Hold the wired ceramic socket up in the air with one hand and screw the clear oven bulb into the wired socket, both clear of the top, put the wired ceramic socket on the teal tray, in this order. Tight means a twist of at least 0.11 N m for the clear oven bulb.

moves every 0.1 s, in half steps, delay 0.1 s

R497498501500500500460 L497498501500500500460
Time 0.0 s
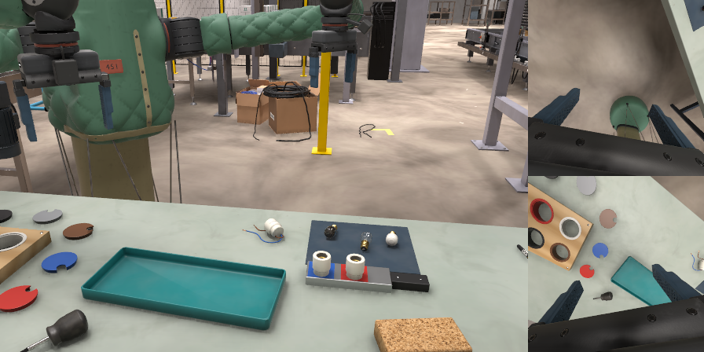C523 R419553424500600500581500558110e295514440 L543552527500600500419500442110e563516651

R501498503500500500460 L497500497500496500460
R509502504500500500460 L499502488499490502460
R523508506500500500460 L502510472499480506500
R540514509500500500460 L504520453499466511460
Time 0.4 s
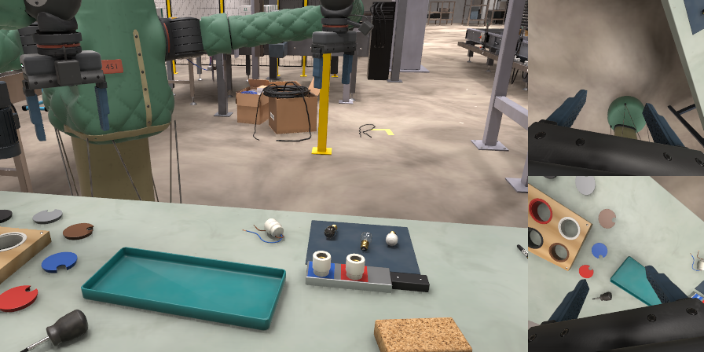C523 R421554424500600500581500558083e295514440 L543553526499600500422499438078e563516650

R558522513500500500471 L505530436498454514464
R570528515 L506534428498448514500
R579530519 L506534424497444516500e500514436
R583530520 L504532423497444516500e499514436
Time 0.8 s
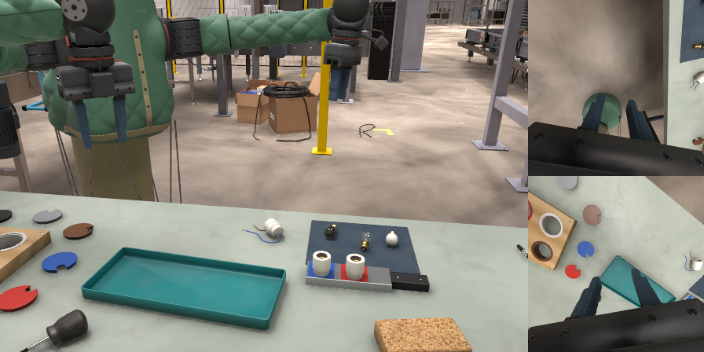C523 R434560426499600500581500558048e306516437 L544560512489599497447492415034e564518640

R584532523e594510488 L504532423497444516500e497516435
R583532520e596508491 L505534421497444516500
R583532520 L508534420495442515500
R583532520 L506534419495442515500
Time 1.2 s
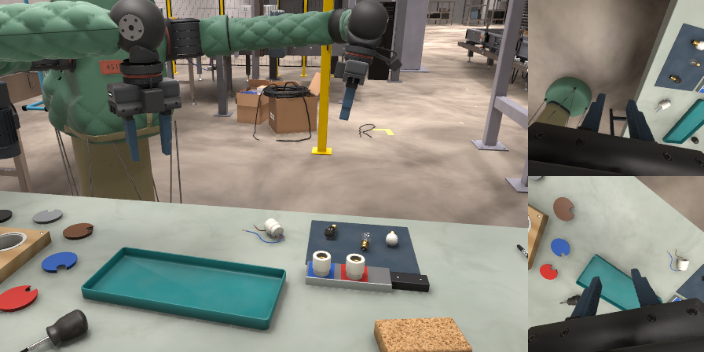C523 R452567431499600500581500558047e323517435 L546568495479597490486487402034e563521629

R585534521 L507532417497442516500
R585536521 L507534417497442516500
R582536522 L508532416497442516500
R582534522 L508534416497442516500
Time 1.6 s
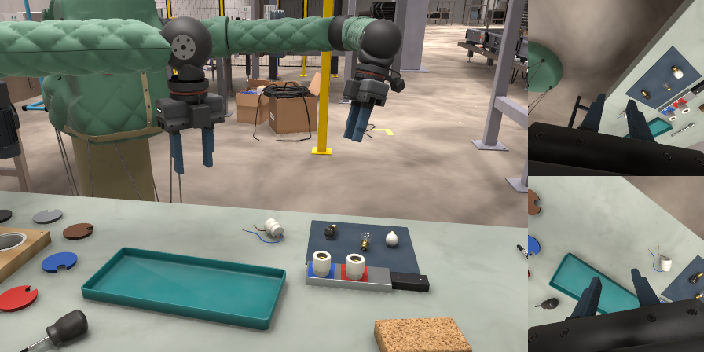C523 R470575435499600500581500558047e341520435 L549575478475594479529486405034e562525619

R582534522 L508532416496444514500e485524432
R582534522501500498500 L509532418496444514500e483518431
R580534521 L510532416497442516500
R579536521 L510532416497442516500
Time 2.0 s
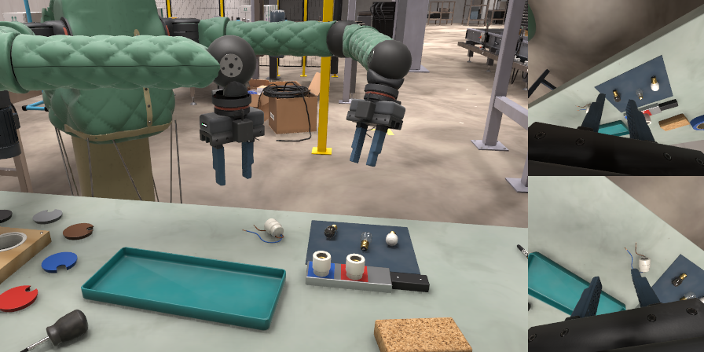C523 R487582439499600501581500558047e358523437 L551583461475591467565491425034e560529608

R572530520500498500500 L511532419496444514500
R558524518 L510528430497450512500
R542516515 L506520443498460510500
R524508509 L501508463498474505500
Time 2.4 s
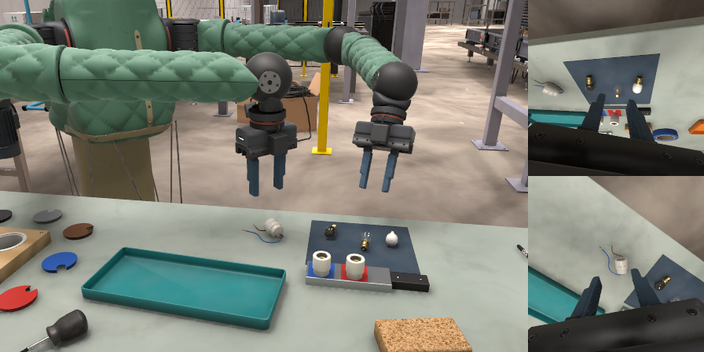C523 R502589443499600501581500559047e374527441 L554591444480588457589499454034e557532597

R512502503 L499502482497486503500
hold
L498496499
hold
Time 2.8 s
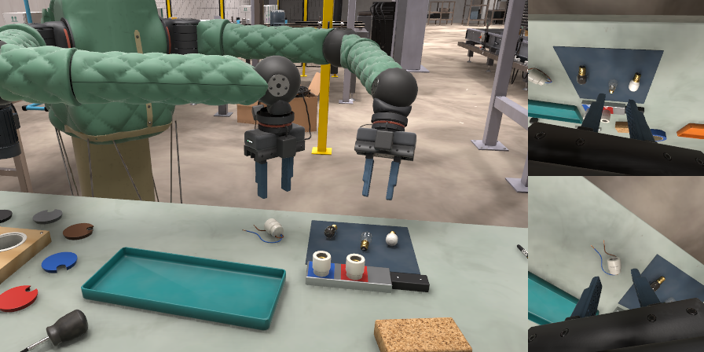C523 R505590444499600501581500559047e378528443 L555592441481587454593500463034e556533593

hold
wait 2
R495494502 L495494502
L495492502
R495494502
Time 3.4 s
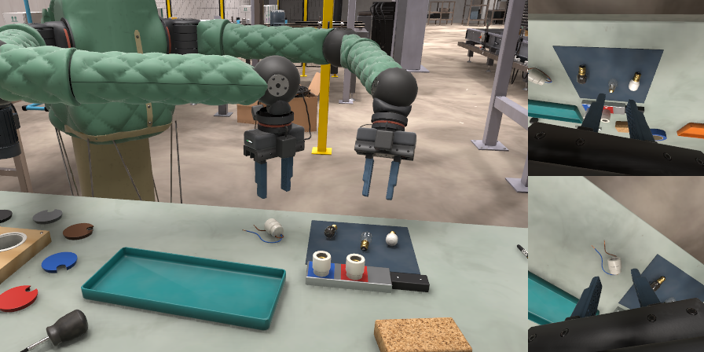C523 R504590444499600501581500559047e377528443 L555592441482587454593500462034e556533593

hold
hold
R498504499500504500500e519510506 L493504497
R497514497500508500500e519510506 L490512493500498500500
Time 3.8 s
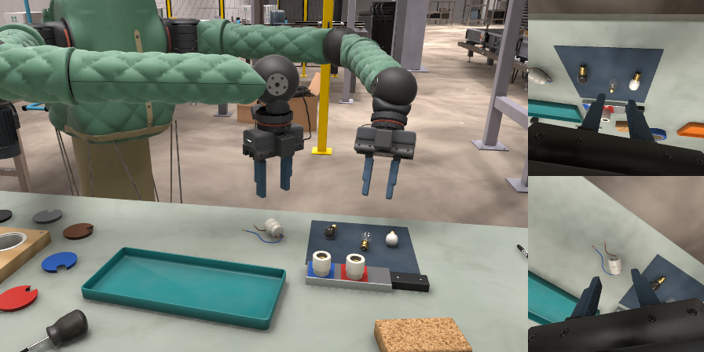C523 R504590444499600501581500559047e377528443 L555591441482587454593500462034e556533593

R498530495500514500500e515524505 L484526486500496500500
R496544494500516500500e517536506 L480536482
R498554495500516500500 L477544478500496500500
R498554495500514500500 L480550477
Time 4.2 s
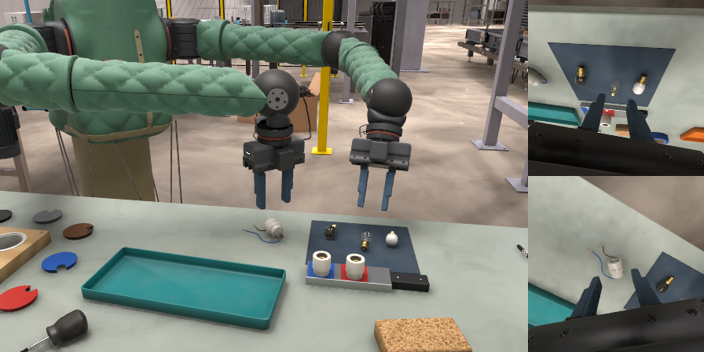C523 R504598443499600501586500551047e378530443 L552598437482587454593500464034e555535590

R499546497501510498500 L484540477
R496542500 L487536481
R495534502 L490530484e479522460
R497526503 L491522487e480520462
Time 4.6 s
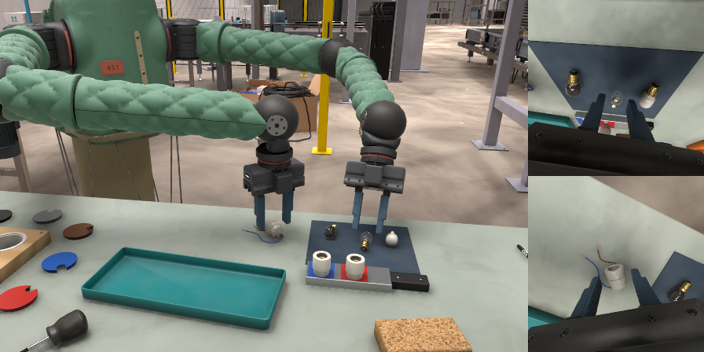C523 R504608442499600502589500545047e378536443 L549607433483587454594500465034e553540585

R497518501 L493512490
R497512501 L495508496
hold
hold
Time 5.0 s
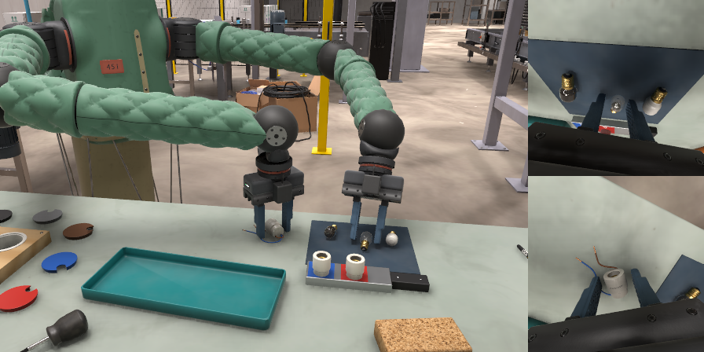C523 R504612442499600502589500545047e378538443 L548611431483587454594500465034e551541583

L497496501
hold
R497496501498500499460 L497496501500500500479
R497496501498500499460
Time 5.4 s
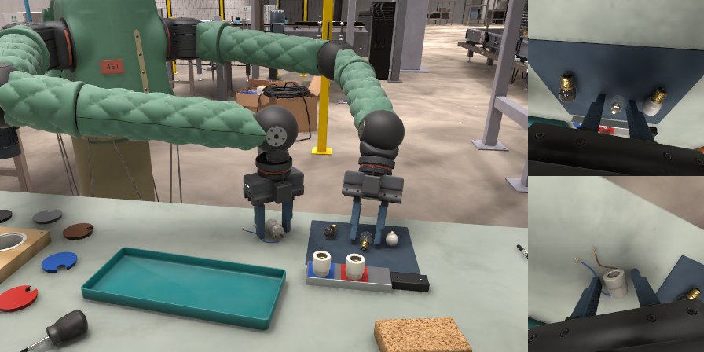C523 R504612442500600502589500545047e378538443 L548611431483587454594500465034e551542583

R497496501500500500460
R498496499500500500467
hold
R497496501500500500500
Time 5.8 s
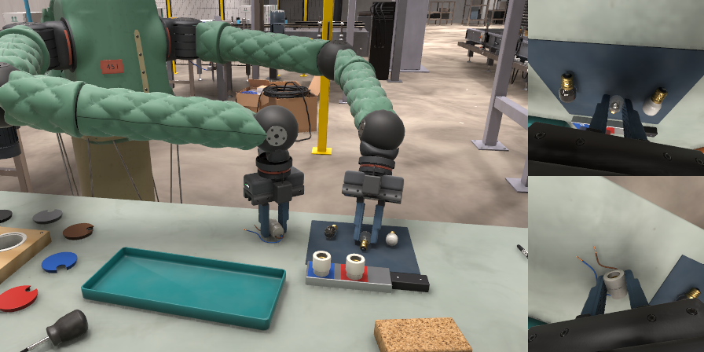C523 R504612442500600501589500545029e378538443 L548611431483587454594500465021e551542583

L496496500501500498490
hold
L496496500500500500500
hold
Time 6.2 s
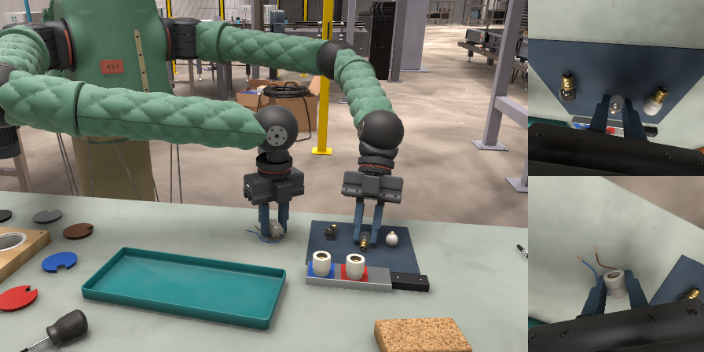C523 R504612442499600501589500545029e378538443 L548611431483587454594500465021e551541582

hold
hold
L497496501
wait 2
R497488501 L497488501
R497476501 L497476501
R496456500 L497456501
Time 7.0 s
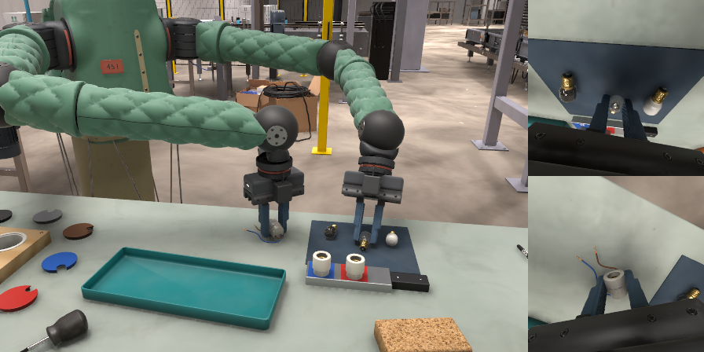C523 R504611442499600501589500545029e378538443 L548610431483587454594500465021e551541582

R496440500503502499500 L495438502502498501500
R493432497505510498500 L485426504508498506500
R491436491511518496500 L473426507516496514500
R485446484519530493500 L456432509525494522500
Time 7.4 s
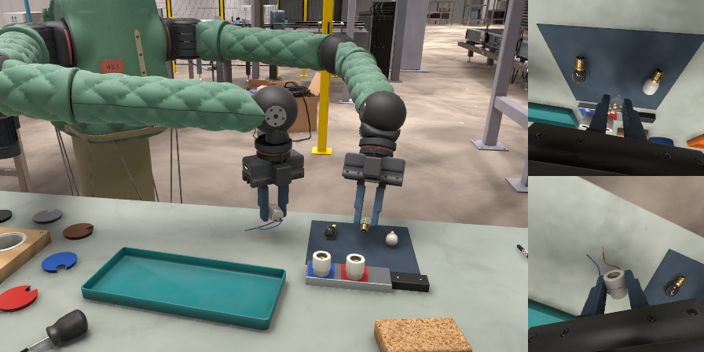C523 R504601442500600503590499543029e377533442 L547599431481588456594503466021e551536583

R481456478524540491500 L444438512532490530500
R479460475527546490500 L433440511539488535500
R480462476529548489500 L430440514542488537500
R480464476529550489500 L429440516544490538500
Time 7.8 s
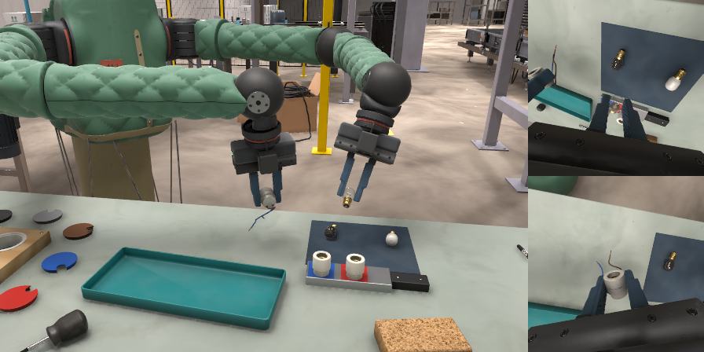C523 R501592438508598517598489517029e369534440 L537587433466590472593528476021e548531576

R479464473529550489500 L429440516543490540500
R480462471529550489500 L430436514543488540500
R482462472529548489500 L430438514542488539500
R482462472529550489500e463520494 L428434513543488540500e452508436
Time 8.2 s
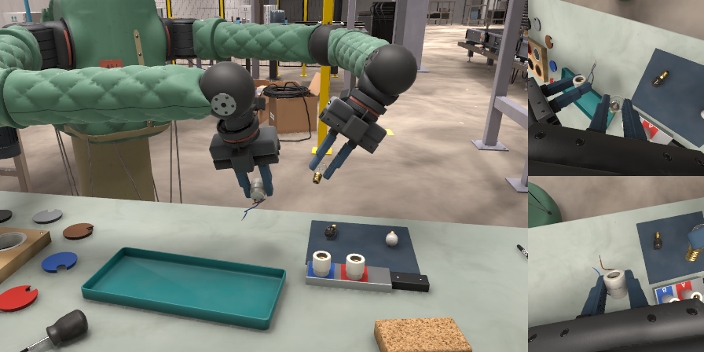C523 R497584432524592531596482479029e359537437 L523575436443582495582557496021e542529566

R482462472529548489500 L432438513542488539500
R483462475527544490500 L435442508539490535500
R486468478524538491500 L441454504534490531500
R490476482516528494500 L446476493524494524500
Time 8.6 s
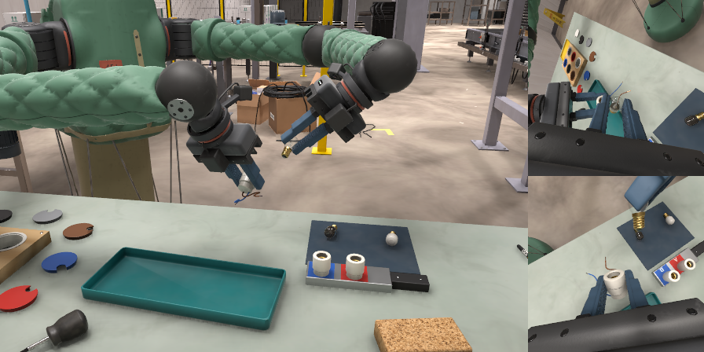C523 R494577426542582538582484444029e347540435 L509562437423563511564574522021e537529559

R493486490511518496500 L459498484515496516500
R498492499505508498500 L468514479507498508500
L475520478
L483516484
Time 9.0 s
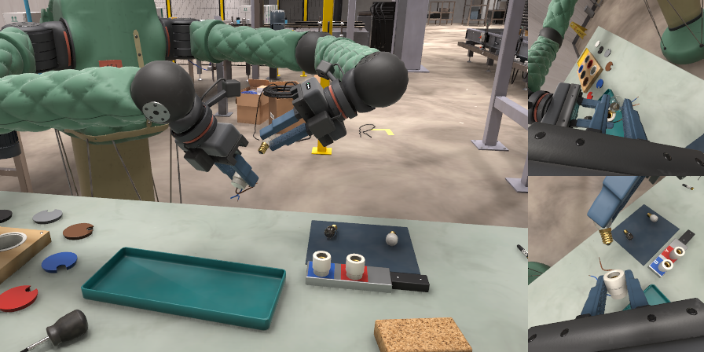C523 R492575423550577539572487432029e342541435 L500561434416551516553578534021e532533553

L489510491
hold
hold
R501496503
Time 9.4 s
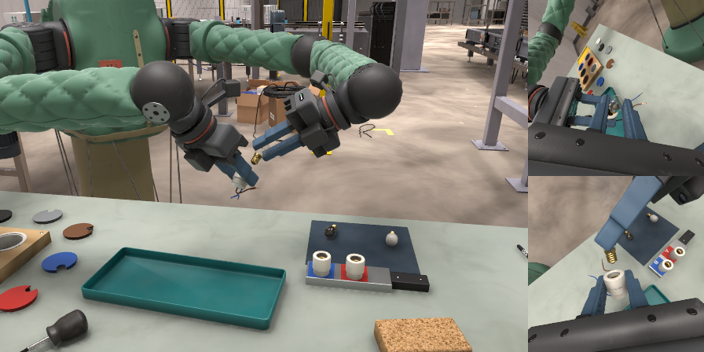C523 R492574423550577539572487432029e342541435 L497564431415551516553578534021e530535550

hold
hold
hold
hold
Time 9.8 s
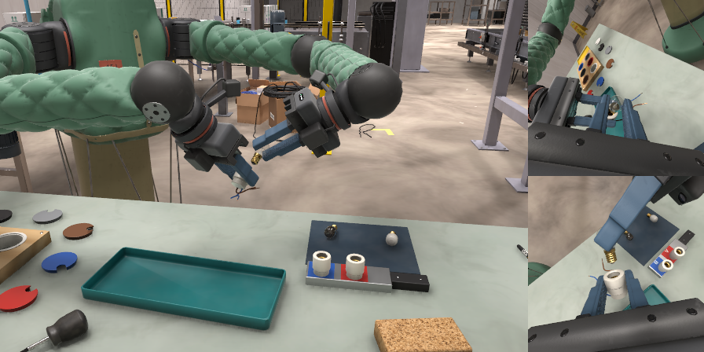C523 R492574423550577539572487432029e342541435 L497564431415551515553578534021e530535550

R504496506
hold
hold
hold
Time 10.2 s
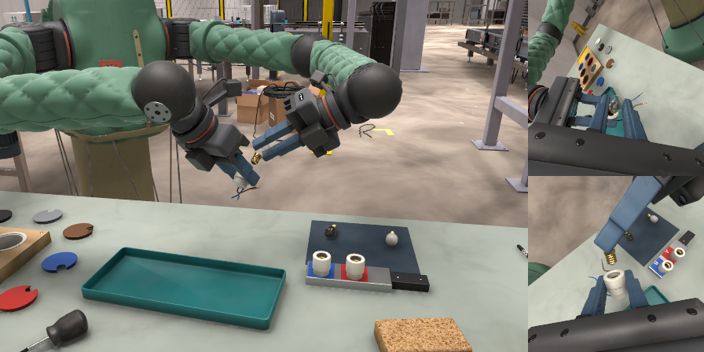C523 R493574423550577539572487432029e343541435 L497564431415551515553578534021e530535550

hold
hold
hold
R500496504 L497498503498498499500
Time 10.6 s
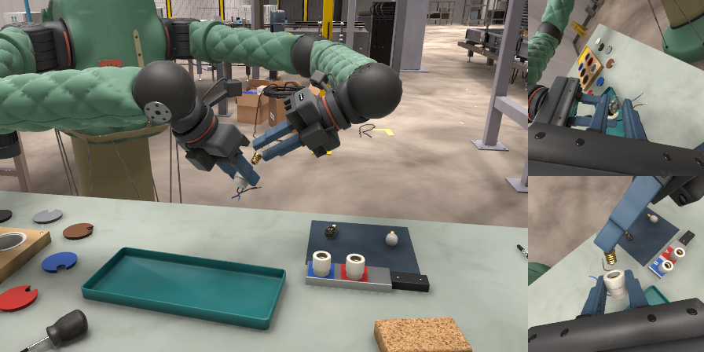C523 R493574423550577539572487432029e343541435 L498564431415551515553578534021e530535550

L495498502
L495498502498496499500
L495498502498496499500
L497500503496496498500
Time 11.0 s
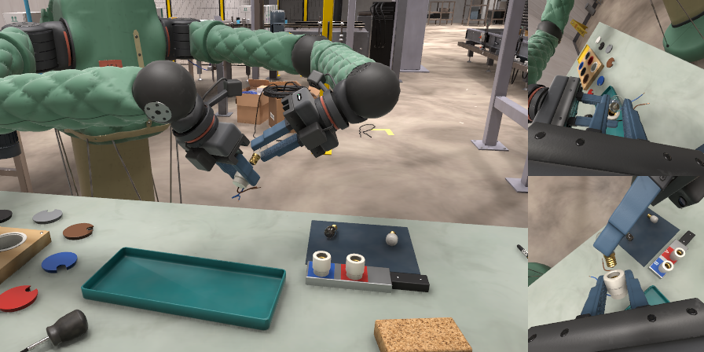C523 R493574423550577539572487432029e343541435 L497564430416552514553578534021e531535551

L497498503
L499498502
hold
hold
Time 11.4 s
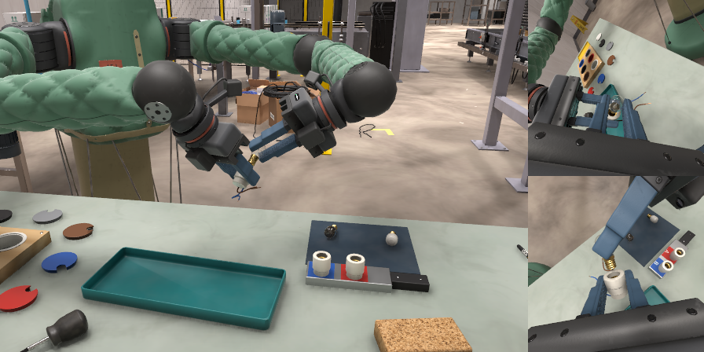C523 R493574423550577539572487432029e343541435 L496565430416553512553578534021e531535552

L500496504
hold
L497498501
L495502498
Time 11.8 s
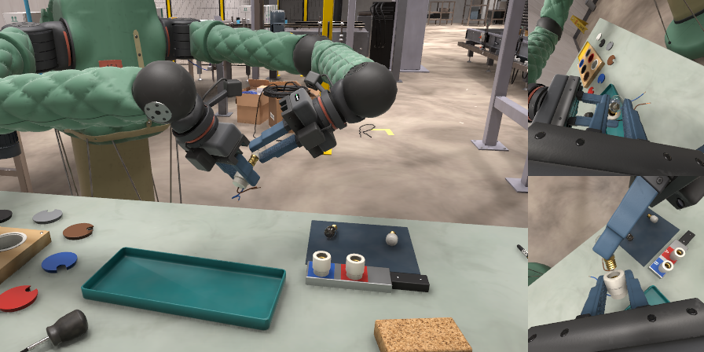C523 R493574423550577539572487432029e343541435 L496565430416553512553578534021e531535552

L493504497
L495504498
L495504498
L495504498
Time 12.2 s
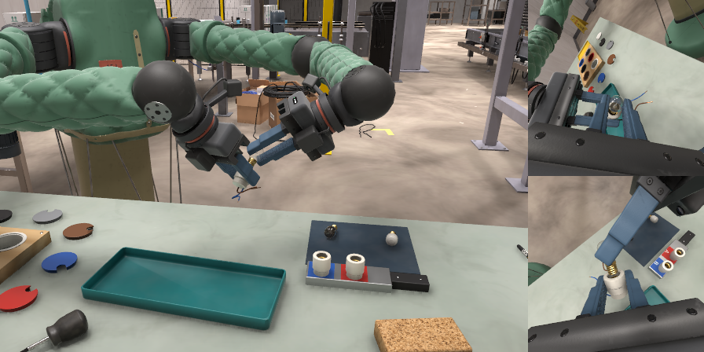C523 R493574423550577539572487432029e343541435 L495566429416553512553578534021e530536550

L495504498
L495504498
L495504496
L495504496
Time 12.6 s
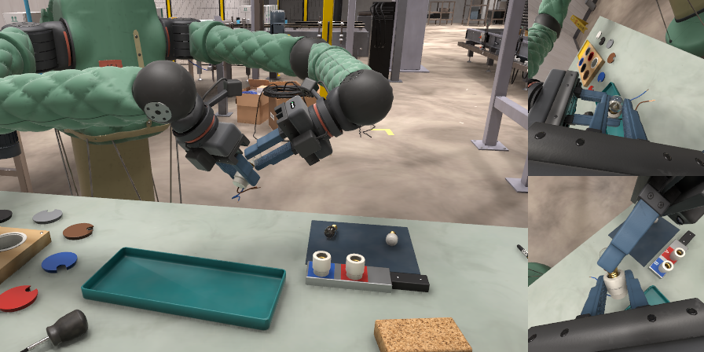C523 R493574423550577539572487432029e343541435 L494567427416552512553578534021e529536549

L494504495
R500496504 L501496507
hold
hold
